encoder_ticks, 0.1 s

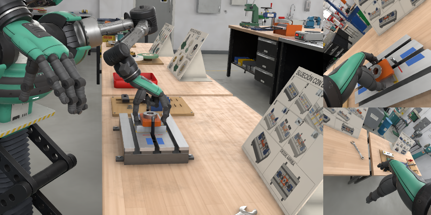R joints 116 89 -76 111 -92 83 -158, 467 -400 258, 0 1 -100, 100 0 0, 96, tips 15 -12 123, 21 106 124, 4 106 125, -13 107 122, -28 104 102. L joints 121 44 -112 133 63 -93 119, 431 132 72, -1 1 -100, -87 -50 0, 70, tips 15 -5 125, 24 -89 126, 7 -89 126, -10 -40 62, -22 -38 57. Torso joints 199. Base. Camera 880 -943 437, -34 90 -27, 93 37 4
3366,3065,1189,3316,997,2997,253,96,15,-12,123,21,106,124,4,106,125,-13,107,122,-28,104,102,3424,2548,776,3564,2767,989,3401,70,15,-5,125,24,-89,126,7,-89,126,-10,-40,62,-22,-38,57,199,0,0,2048

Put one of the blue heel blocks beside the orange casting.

3366,3065,1189,3316,997,2997,253,96,15,-12,123,21,106,124,4,106,125,-13,107,122,-28,104,102,3424,2549,776,3564,2768,989,3401,69,15,-5,125,24,-89,126,7,-89,126,-10,-41,65,-21,-38,59,199,0,0,2048
